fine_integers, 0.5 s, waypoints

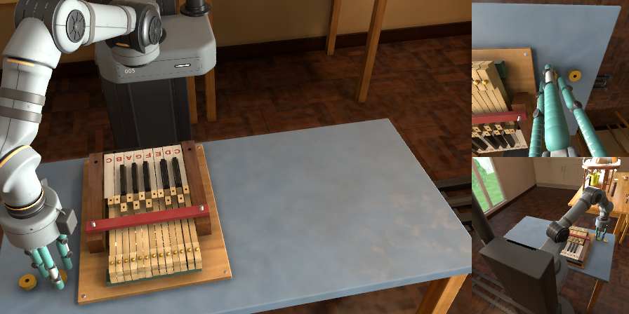R 609 -202 30, 0 0 -100, 68 -73 0, 36. Base. Camera 1217 46 840, -73 13 -67, 18 98 0
60944,-20208,2959,29210,11483,-74,3650,0,0,0

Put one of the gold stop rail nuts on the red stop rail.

60947,-20216,1907,29167,11472,3,3652,-1,-6,-1
